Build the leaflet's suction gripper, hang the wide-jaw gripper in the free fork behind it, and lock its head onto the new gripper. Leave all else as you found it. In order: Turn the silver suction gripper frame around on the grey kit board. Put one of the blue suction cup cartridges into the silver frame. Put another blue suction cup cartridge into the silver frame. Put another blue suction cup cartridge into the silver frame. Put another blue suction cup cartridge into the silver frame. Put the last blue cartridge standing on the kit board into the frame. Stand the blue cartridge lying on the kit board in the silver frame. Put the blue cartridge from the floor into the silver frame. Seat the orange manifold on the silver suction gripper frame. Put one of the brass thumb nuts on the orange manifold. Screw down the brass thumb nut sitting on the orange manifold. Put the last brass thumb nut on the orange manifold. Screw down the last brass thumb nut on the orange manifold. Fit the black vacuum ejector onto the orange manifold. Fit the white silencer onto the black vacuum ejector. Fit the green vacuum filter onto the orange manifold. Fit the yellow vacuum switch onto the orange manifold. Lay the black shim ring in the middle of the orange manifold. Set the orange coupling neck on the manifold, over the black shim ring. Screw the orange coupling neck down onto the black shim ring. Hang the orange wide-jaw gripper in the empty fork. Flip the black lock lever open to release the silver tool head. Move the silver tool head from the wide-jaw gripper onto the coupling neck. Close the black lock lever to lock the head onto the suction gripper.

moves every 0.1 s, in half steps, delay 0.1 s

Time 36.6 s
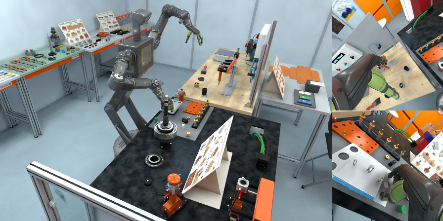C532 R509731610500600499591499459029t515516624i515577625m506544566r491540559l479540554e429660575 L558639716500600501408500540096t515512623i521394624m504394625r487393622l472396602e507595799

R507496496500474500500
R511498492501464499500t499513499m500501498l500501498
R514498492501452499500
R514498489500444500500t496513499m500501499r499501499
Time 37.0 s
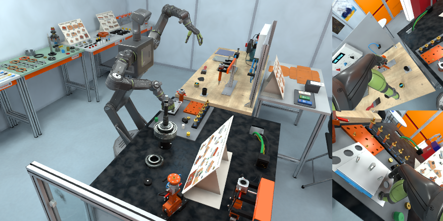C532 R511731609501600499598499480029t519515624i514576625m506544564r491541557l479541552e426659575 L558639717500600501408500540096t515512623i521394624m504394625r487393622l472396602e507595799

R519498488500440500500
R523498489501440499500t492511498r499502499l500501500
R526498492501440499500e528480498
R527498493501442499500
